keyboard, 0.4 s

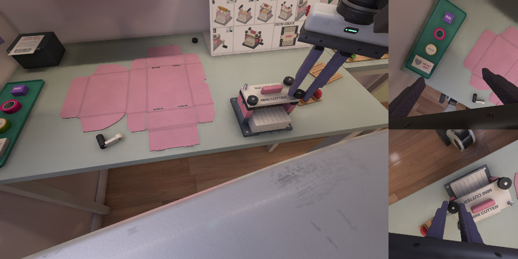R 256 283 292, 0 100 0, -90 0 43, 24. L -443 173 282, 0 100 0, 65 0 76, 128. Base. Head -20 57. Camera 391, 0 84 54, 100 0 0

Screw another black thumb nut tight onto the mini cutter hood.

R> e51 x24
